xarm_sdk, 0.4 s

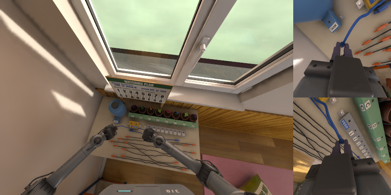R 275 -29 133, 11 -8 -99, 80 -59 14, 15. L 316 292 124, 25 18 -95, -83 -46 -31, 15. Base. Head 0 66. Camera 219 0 1019, 41 0 -91, 0 -100 0
right.set_servo_cartesian([274.8, -29.2, 133.5, 172.1, 0.1, 53.8])
right.set_gripper_position(138)
left.set_servo_cartesian([316.3, 292.2, 123.6, -162.1, 1.9, -60.2])
left.set_gripper_position(138)
base.move(0.0, 0.0, 0.0)
head.move(0.0, 66.1)

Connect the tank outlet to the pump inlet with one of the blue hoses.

right.set_servo_cartesian([301.8, 25.7, 136.8, 173.2, -14.1, 48.9])
right.set_gripper_position(5)
left.set_servo_cartesian([327.0, 310.9, 138.4, -163.6, -12.6, -50.5])
left.set_gripper_position(0)
base.move(-0.3, -0.2, 0.0)
